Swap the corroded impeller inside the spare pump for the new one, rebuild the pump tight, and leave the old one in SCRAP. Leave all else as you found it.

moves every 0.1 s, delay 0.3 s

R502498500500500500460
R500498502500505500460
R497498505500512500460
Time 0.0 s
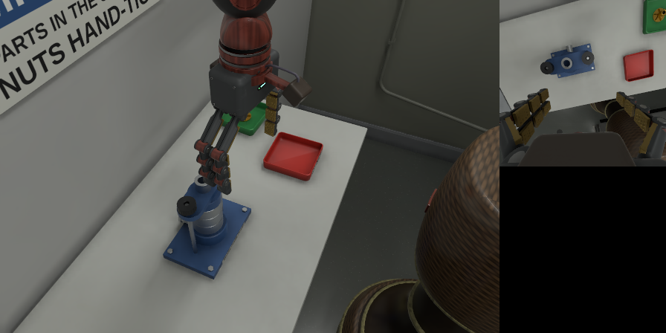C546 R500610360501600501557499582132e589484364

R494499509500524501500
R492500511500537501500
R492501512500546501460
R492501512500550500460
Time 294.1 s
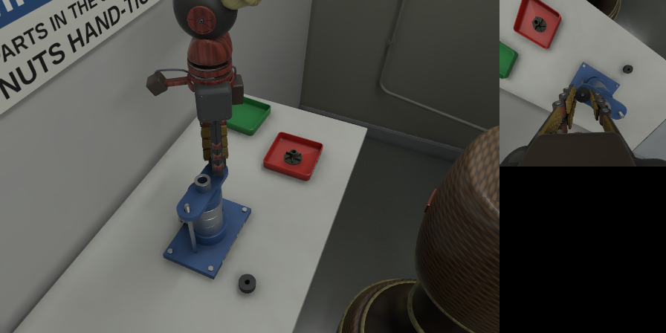C546 R486624374500600500516500401030e575496369

hold
hold
hold
hold
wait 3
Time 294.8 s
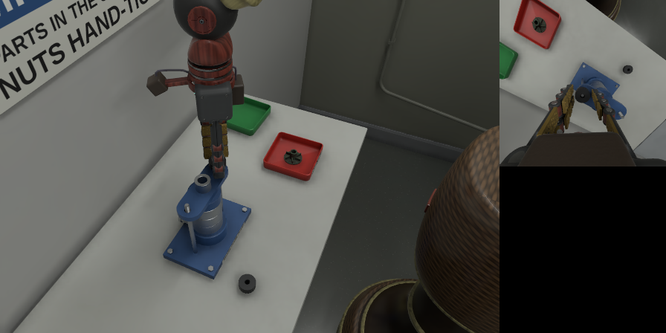C546 R487624374500600500516500401039e575496369

hold
R502492501
R502484500500499500500
R503474497500495500500
R505469491500488500500
R509475478500473500500
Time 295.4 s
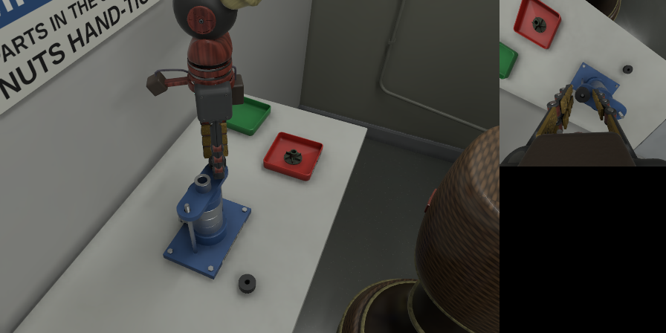C546 R486624374500600500516500401043e575496369

R513485465500458500500
R517496455500448500500
R518500452500444500500
R518506453500443500500
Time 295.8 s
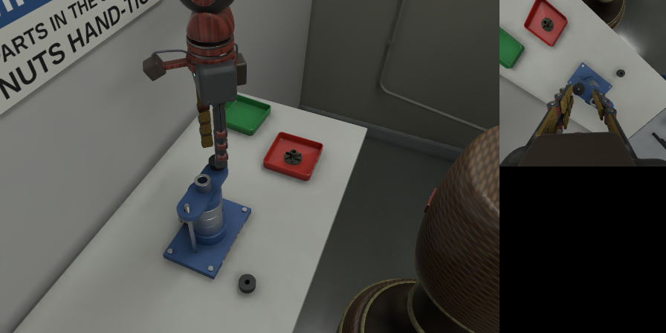C546 R487614371500600500528500404043e581491367

R518512455500443500500
R516522459500444500500
R514531464500444500500
R511540473500443500500
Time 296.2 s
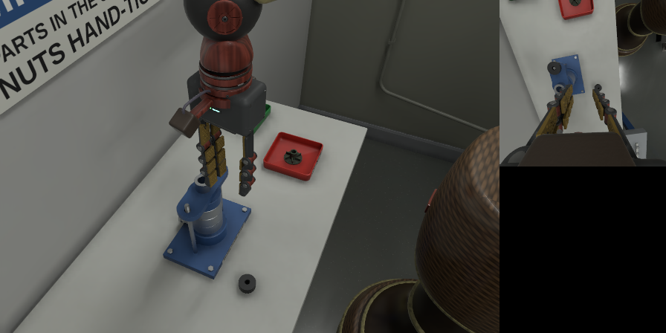C546 R494613351500600501590500456043e585489360

R508545482500443500500
R505549491500443500500
R503549497499443500500
R502544499499444500500
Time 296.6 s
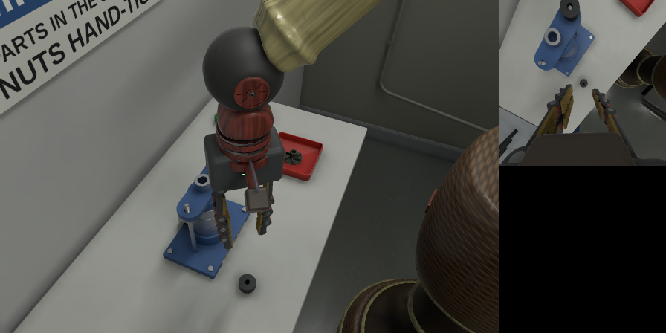C546 R499625336500600501594500533043e582493353

R501537500500447501500
R501525500500458501500
R502515501500471501500
R501505501500486501500
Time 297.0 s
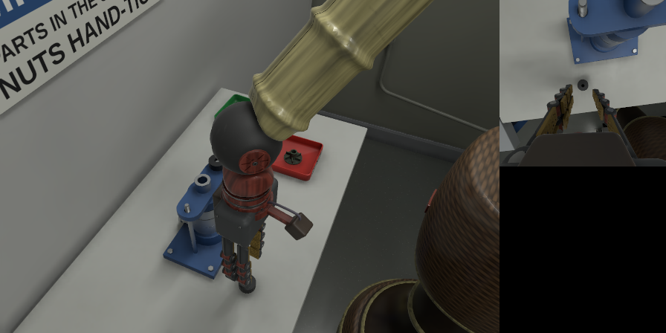C546 R500645333501600500542499591043e574502350

R502501501500495501500
hold
hold
hold
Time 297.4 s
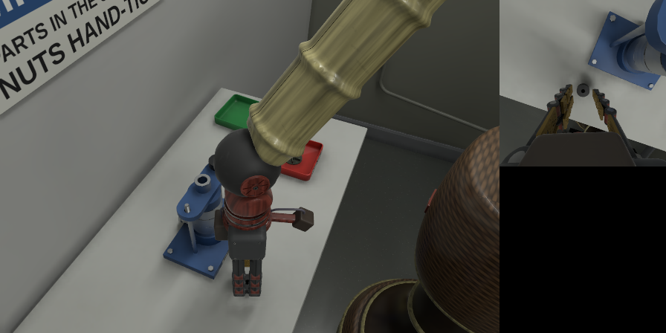C546 R500653333500600501498499600043e570506349

R501502500
R501506500
R502512501
R501514501
R501512501
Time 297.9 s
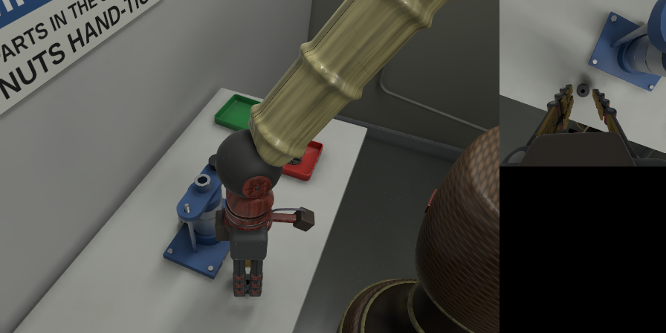C546 R500654333500600500498500600043e570506349

R501507500
R502503500
hold
hold
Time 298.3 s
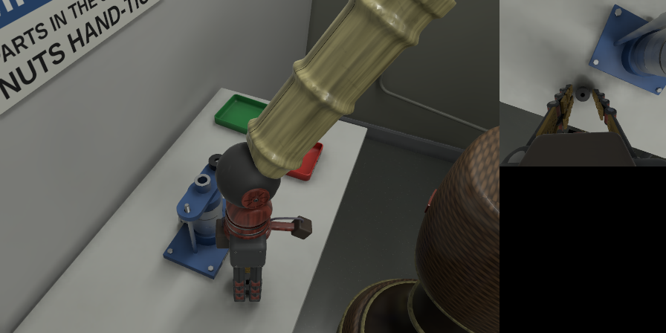C546 R500659333500600500498500600043e567509349

hold
hold
R500497500499500500481
hold
hold
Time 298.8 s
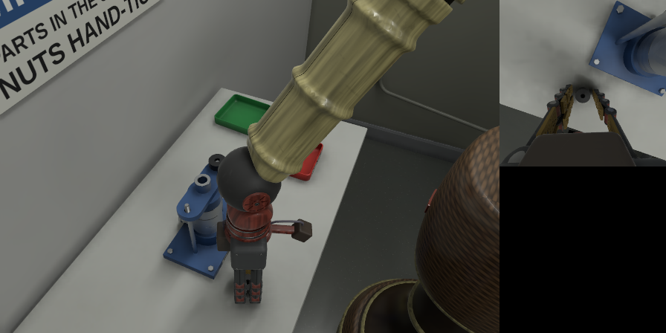C546 R501661333500600500498500600043e567510349

R502498501
hold
hold
hold
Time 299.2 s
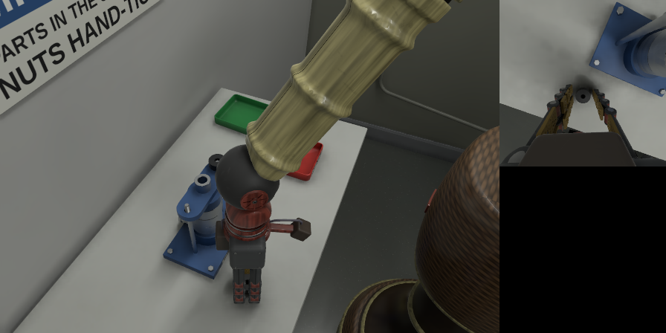C546 R500660333500600500498500600043e567510349

hold
hold
hold
R501497500
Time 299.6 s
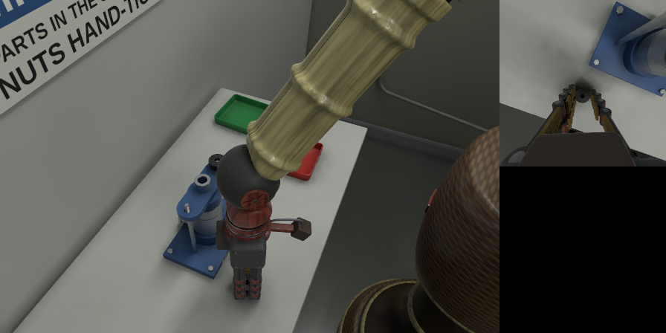C546 R500660333500600500498500600030e567510349

R501492500
R501485500
R502473500500499500500
R503464501500496500500
R502459500500484500500
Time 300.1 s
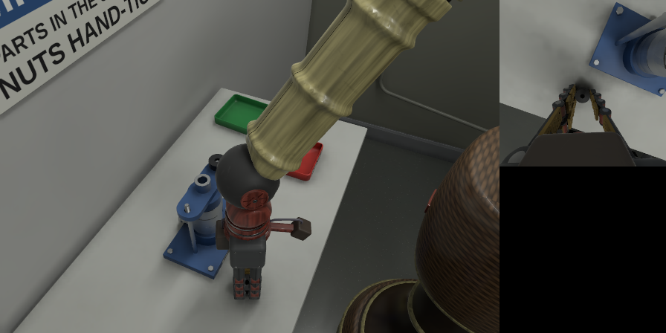C546 R500660333500600500498500600030e567509349

R502460500501470500500
R500460500501456500500
R500460501501448500500
R499460502501444500500
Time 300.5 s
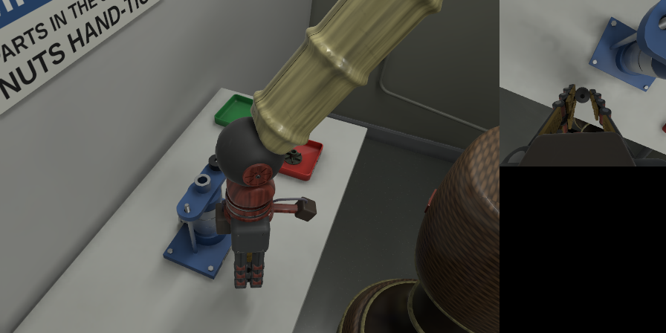C546 R501649333500600499493500600030e573502350

R497461503501443500500
R493462505500443500500
R488464508500443500500
R483468512501443500500
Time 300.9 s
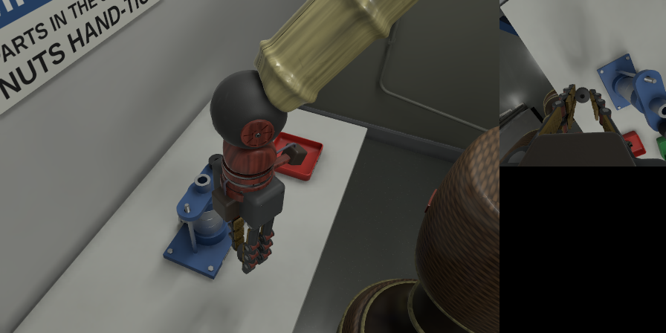C546 R500632334500600500428500570030e580495352

R478473515501443500500
R474480517501443501500
R471485519500443501500
R471491520500443501500
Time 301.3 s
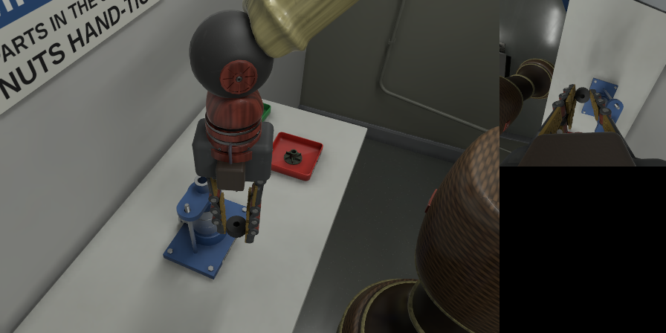C546 R495618337500600500400500497030e583491354

R471496520501444501500
R476507517501450501500
R483514512500458501500
R493517506500473501500
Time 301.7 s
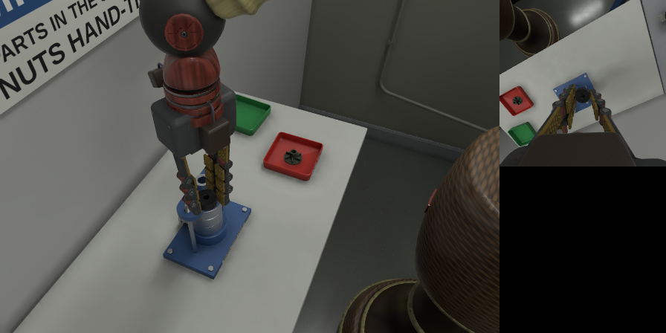C546 R483612344501600500432500426030e577494357

R499512502500487501500
R502505500
hold
hold
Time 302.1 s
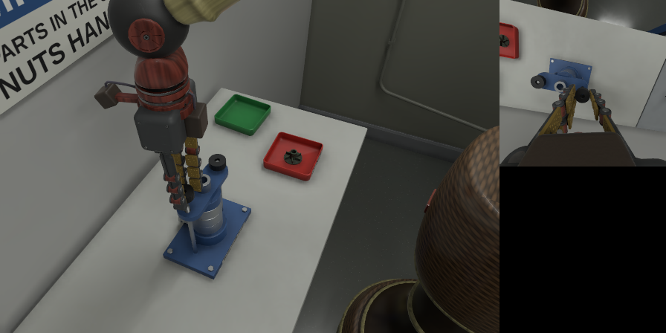C546 R475617349501600500484500401030e569500359

hold
hold
R502499501
R502500500500500501500
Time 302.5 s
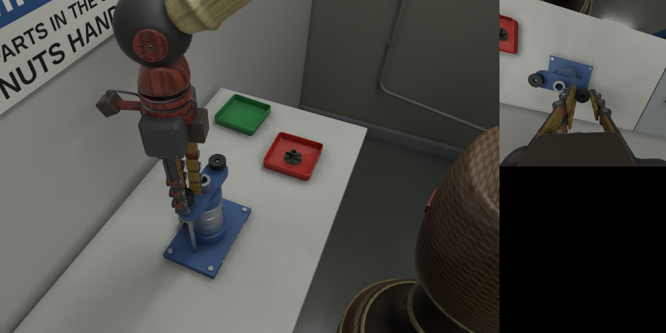C546 R475619349500600500488500401030e569500359

R502501500
R502502500
R502504500
R502505500
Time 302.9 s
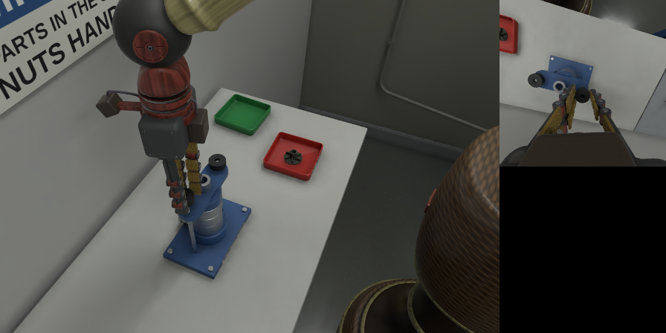C546 R475619349501600500487500401030e569500359

R501505500
R501507500
R501505500
hold
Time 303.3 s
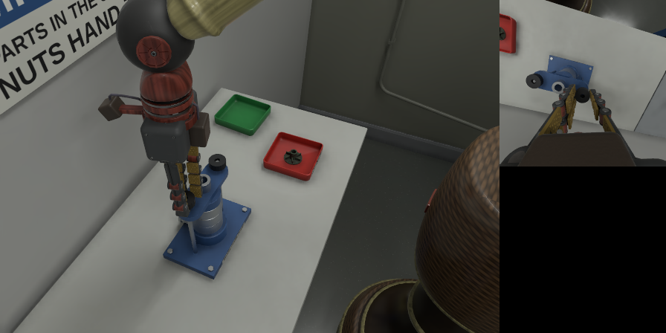C546 R475620349500600500488500401030e569501359

hold
R500499500500525500500
R500499500500550500500
R500499500499563500500
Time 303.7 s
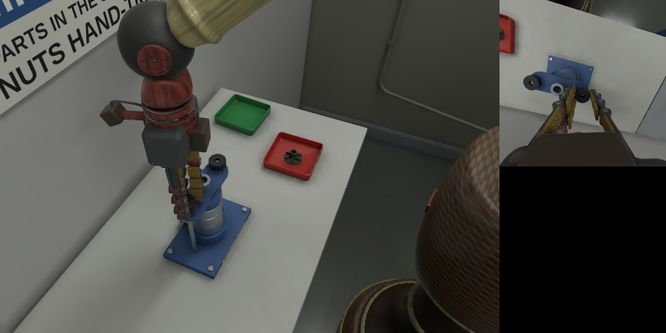C546 R476623349500600500487500401030e568502358

R500499501499564501500
R500499501500565500500
R500499501500565500500
R500499501499565500500
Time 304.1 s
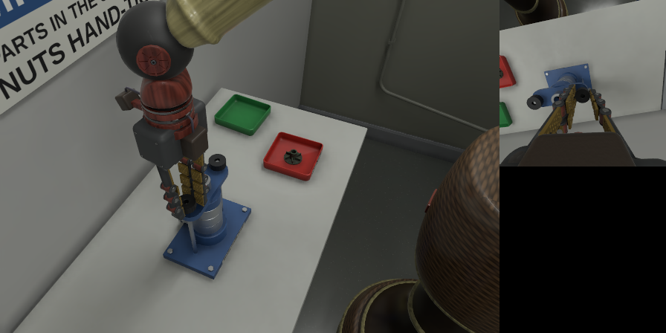C546 R475623349501600500447501415030e567502358

R501499501499565500500
R501499501500565500500
R501499501500565500500
R501499501500565500500
